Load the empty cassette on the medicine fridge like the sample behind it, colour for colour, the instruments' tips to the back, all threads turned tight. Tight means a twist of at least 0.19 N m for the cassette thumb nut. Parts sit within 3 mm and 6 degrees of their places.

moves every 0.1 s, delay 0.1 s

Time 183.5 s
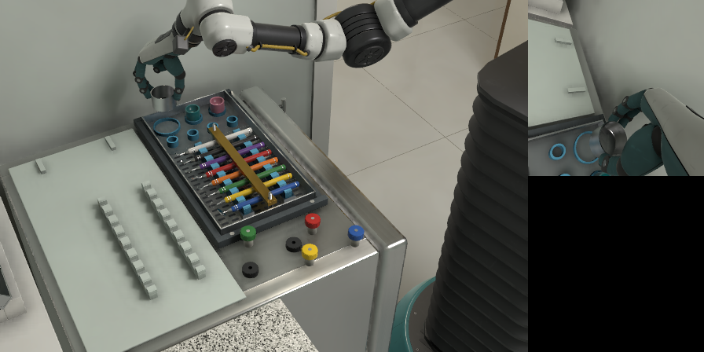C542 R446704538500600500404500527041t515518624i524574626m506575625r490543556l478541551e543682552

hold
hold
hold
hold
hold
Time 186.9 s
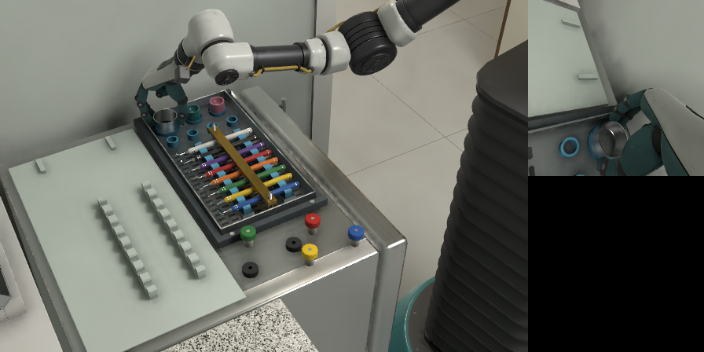C542 R446718537500600500404500527050t515513625i524579626m507578625r490542557l478541551e547685551

Rl501500502
R501496500r500500501
R501488500r500500501
R502480499t500505500i500495500m500495500r500499508l500499507
R504475495500498500500
R507476488500496500500t500505500i500494500m500495500
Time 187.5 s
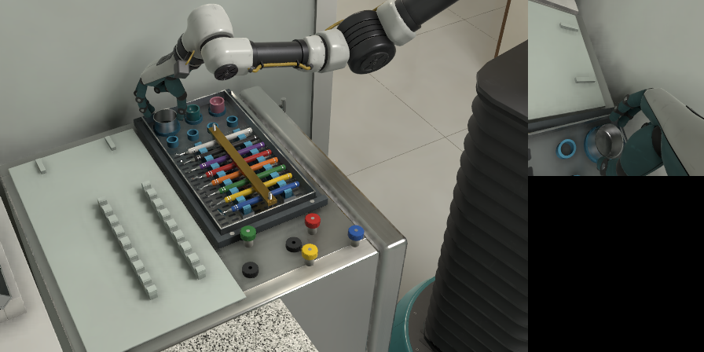C542 R446713537500600500404500527046t515516625i524577626m507576625r490540563l479539557e546684551

R511483477500491500500i500498500m500499500
R516493467500487500500t500508498i499496499m499497499r500500499l501500499
R521498457500483500500t500503500i500498500m500499500r500499500l501500500
R523499450500481500500t499500500i501500500r500500501
R525498445500478500500t500498501i500501501r500500501
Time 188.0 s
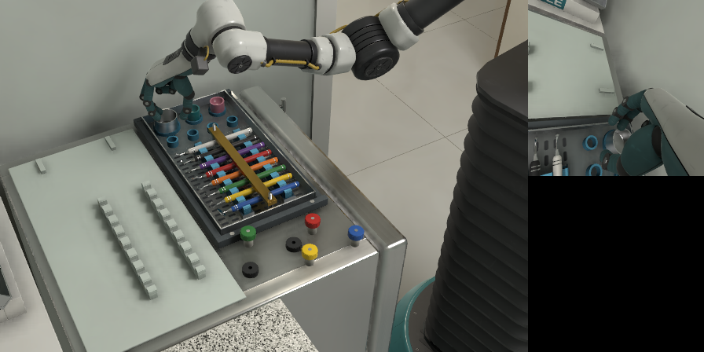C542 R453708521500600500400500506034t515523624i524572625m506572625r490540566l479539559e549688545

R526498443500477500500i500501500
R527498442500477500500
R526498443500478500500
R526498443500478500500
R526498444499478500500
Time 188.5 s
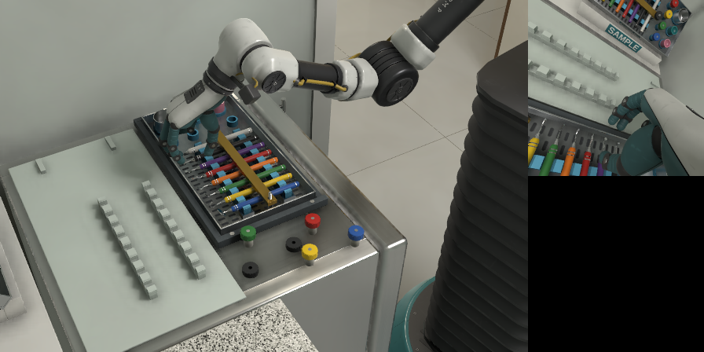C542 R467708491499600501406500465036t515521625i524573625m507573625r490540566l479539560e556692529

R527498443499477499500
R527498443500477500500
R526498442500477500500
R526499444500478500500
R523498450499480500500
